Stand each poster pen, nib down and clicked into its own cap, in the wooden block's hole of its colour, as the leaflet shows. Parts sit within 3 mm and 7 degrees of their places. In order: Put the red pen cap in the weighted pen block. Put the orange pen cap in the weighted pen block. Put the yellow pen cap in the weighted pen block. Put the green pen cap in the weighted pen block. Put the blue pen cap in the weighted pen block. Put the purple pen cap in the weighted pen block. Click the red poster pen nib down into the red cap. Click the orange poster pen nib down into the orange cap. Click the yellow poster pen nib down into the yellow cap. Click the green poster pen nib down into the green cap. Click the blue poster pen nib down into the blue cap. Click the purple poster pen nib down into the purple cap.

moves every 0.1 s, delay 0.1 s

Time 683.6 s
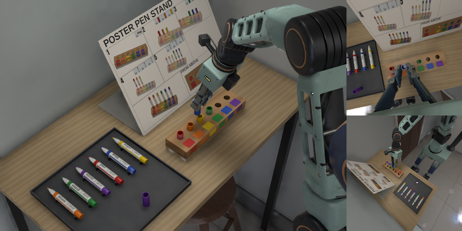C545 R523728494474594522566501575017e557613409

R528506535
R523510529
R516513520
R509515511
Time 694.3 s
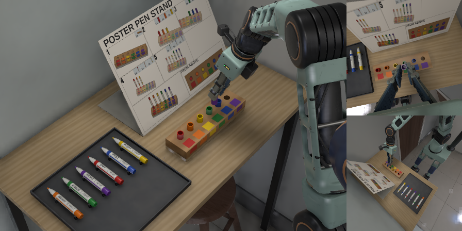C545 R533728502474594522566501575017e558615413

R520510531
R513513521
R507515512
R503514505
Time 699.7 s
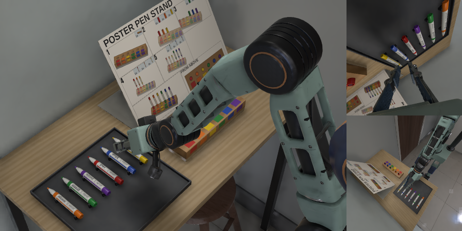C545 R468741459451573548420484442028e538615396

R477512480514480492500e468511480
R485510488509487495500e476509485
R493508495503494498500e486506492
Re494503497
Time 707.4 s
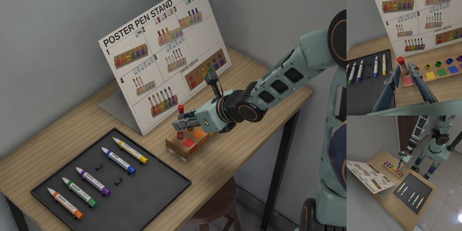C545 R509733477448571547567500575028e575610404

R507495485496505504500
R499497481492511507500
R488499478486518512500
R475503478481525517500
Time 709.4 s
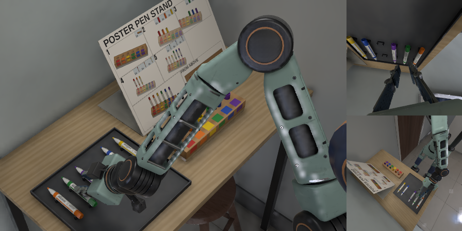C545 R445742431448571547451520415028e536632426

R481509489489515510500
R490506495494508506500e490514508
R497505498
R500503500500500501500
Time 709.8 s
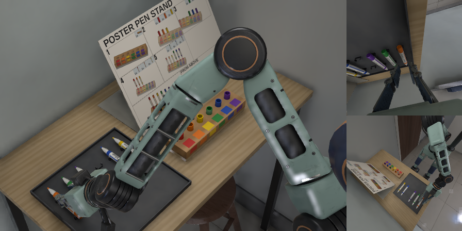C545 R438745427448571547434501425028e531637428

R500501500
hold
hold
hold
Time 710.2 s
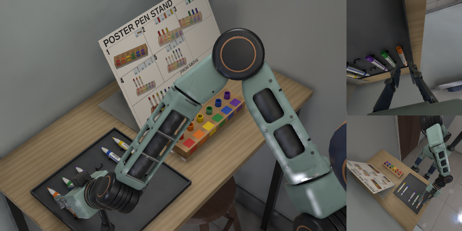C545 R438746427447571547433501425028e531638429

R500504500
R499509500
R499515500
R499517500
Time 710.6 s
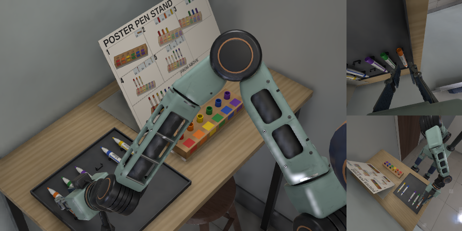C545 R438749427447571547433501425028e529641430

R500515500
R500511500
R500505499
hold
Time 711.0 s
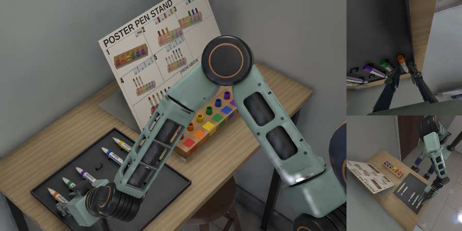C545 R437754427447571547434501425028e526644431

hold
R500501500499500500472
hold
R500500500500500500500
hold
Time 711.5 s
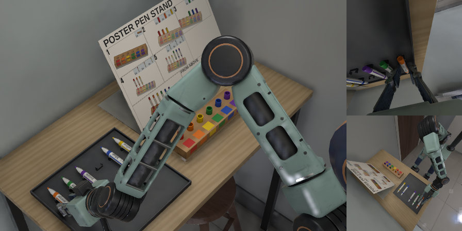C545 R437754427447571547434500425015e526644431

hold
hold
hold
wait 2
Re497492490
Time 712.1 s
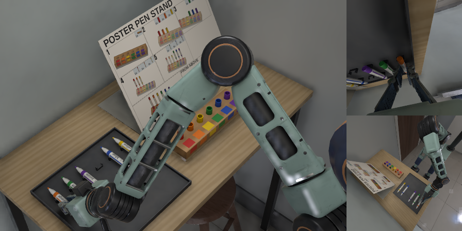C545 R437754427447571547434500425014e526644431

Re495486483
R501498501e496487483
R501494501500501500500e501490490
R505489502498504501500e508489495
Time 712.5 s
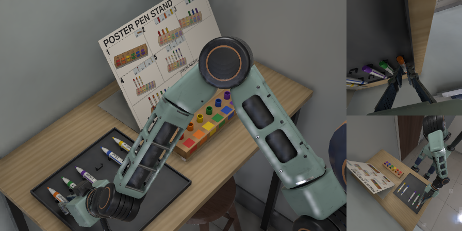C545 R438753427447571547433500426014e525639425

R514484504494509503500
R525481507489516506500
R538481511483525510500e538481508
R549483514478532513500e548481510
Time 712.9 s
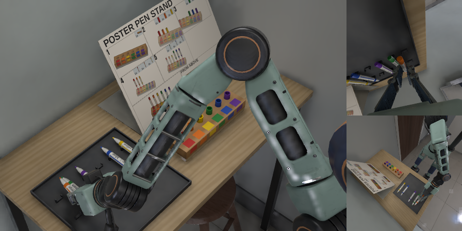C545 R446747430451573548421487440013e532634425

R554484517475536514500e555478504
R555485517474537514500e558476496
R556486517474538514500e560476488
R554487516475536514500e559478482
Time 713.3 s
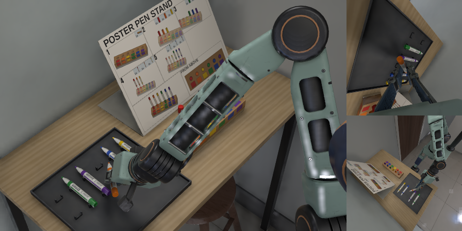C545 R469740436459580543410456498014e555624426

R551487518476535514500e552475465
R546488519478534514500e533469443
R534490517482528513500e506470432
R523491517488522512500e493479445
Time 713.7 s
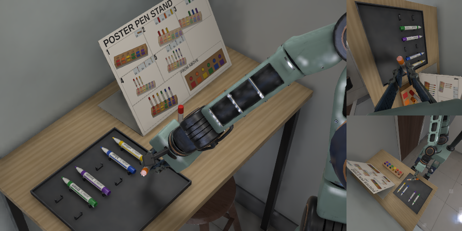C545 R492734444461585534439448560014e576609403

R518492518491519511500e498490468
R520492518490519510500e511497487
R523490522488523513500e523501498
R526488530486530518500e533504503
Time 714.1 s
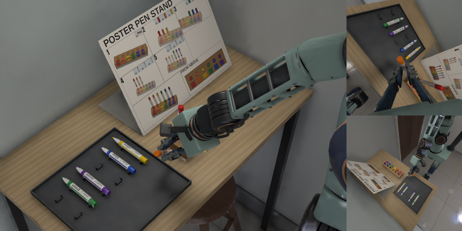C545 R499731451457584534465450579014e577607395

R529486535485534522500e540507506
R533485538483537524500e544509506
R533485539483537524500
R529486538484536522500
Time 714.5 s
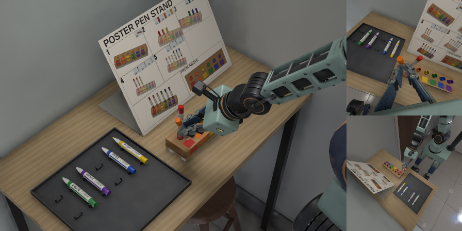C545 R512725466449577539525470592014e594610397

R520488535486531518500
R509492532490523514500
R498498525494514508500
R492503518498507504500
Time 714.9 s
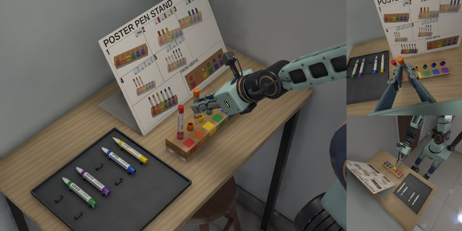C545 R519721481447571546564498577014e603614400

R492505509500502501500
R496505504
R500503501
hold
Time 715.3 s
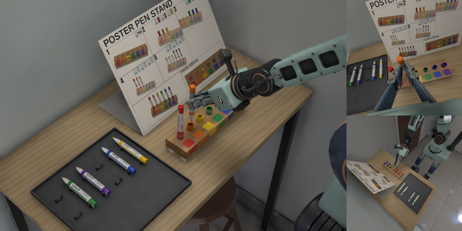C545 R517723485448571547567500575014e598614405

hold
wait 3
R498502500
R497504500
R498508500
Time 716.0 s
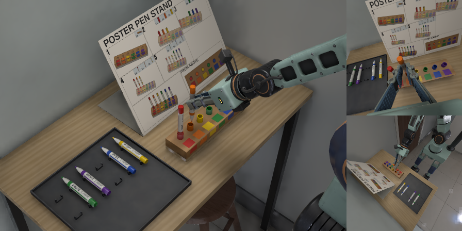C545 R516723485448571547567500575014e598614405

R499511500
R499513500
R500515500
R500514500
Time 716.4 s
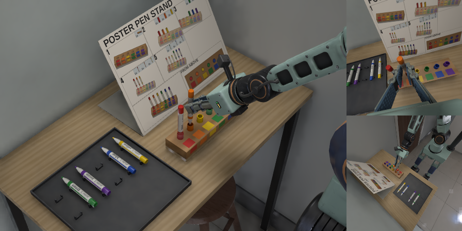C545 R515728485447571547566500575014e594615410

R500512500
R500510499
R500508499
R501506500
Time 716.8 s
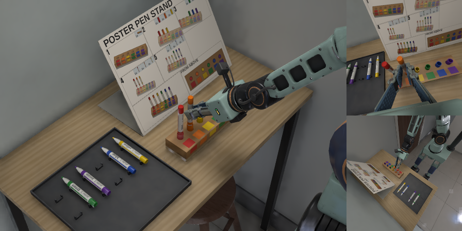C545 R515733485447571547566500575014e592616412

R501506500
hold
R500506500
hold
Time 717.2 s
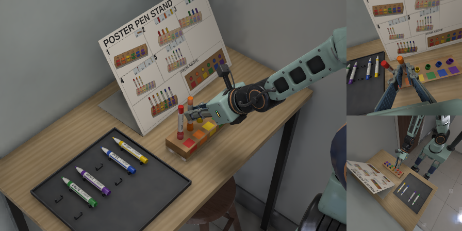C545 R515733485447570548566499575014e592616413

hold
R501504499
R501502499498500499514
R500501500
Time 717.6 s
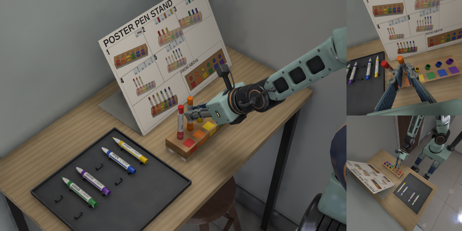C545 R515733485447570548566499575014e592616413

R500501500
hold
R501499499
R503498497
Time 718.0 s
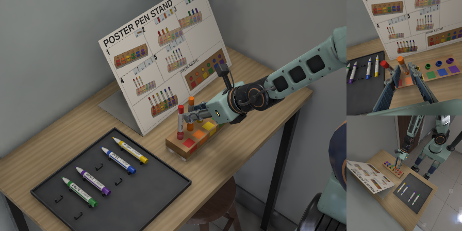C545 R516734485447571547566500575028e593616413

R507497494
R512495489501499499500
R515493485502497498500
R514492482505492495500
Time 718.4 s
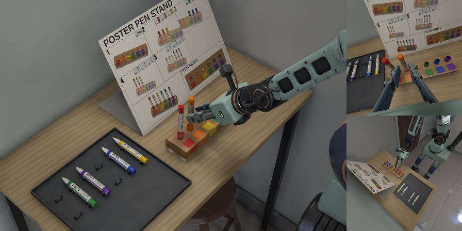C545 R519732481448571547566499575028e597614407

R509494481509485490500
R500498482514476485500
R492500484518469480500
R488501487519466479500
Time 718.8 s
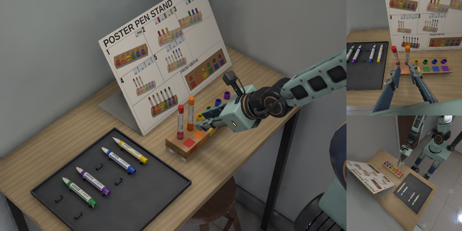C545 R522730474448573545546480586028e598612401

R487502487520466478500
R487503487520465478500
R485503486520465477500
R486502490518470481500
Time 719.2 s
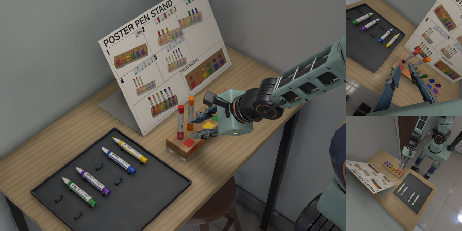C545 R517730468451577541487447584028e590609398

R487503493516475484500
R487503495514478486500
R487503497512481489500
R487504500510484492500
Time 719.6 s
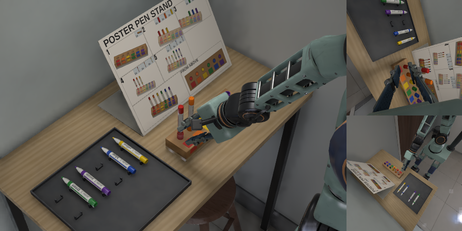C545 R511732465455579541442439554028e576607394

R487504501510486492500
R488504501510487492500
R487503500510486493500
R484504502511484492500
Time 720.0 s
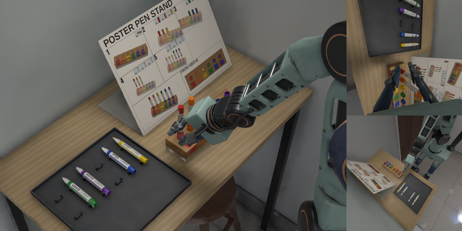C545 R505734465455578543424441527028e567607395

R480506503514481490500
R477508504516478489500
R474509505518474487500
R467510506523468484500
